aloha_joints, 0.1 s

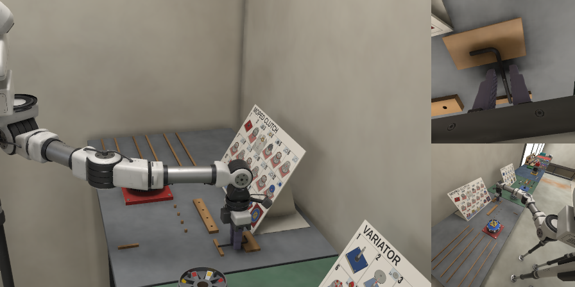R joints 57 88 -91 49 -90 88 -8, 815 -369 17, 0 0 -100, -1 -100 0, 20. Torso joints 645. Base. Camera 347 -1602 903, 28 87 -40, 95 -30 3
[0.995, 1.543, -1.596, 0.849, -1.572, 1.538, -0.134, 0.18, 0.645, 0.000, 0.000, 0.000]

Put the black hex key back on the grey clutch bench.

[0.996, 1.548, -1.594, 0.851, -1.570, 1.543, -0.133, 0.36, 0.645, 0.000, 0.000, 0.000]
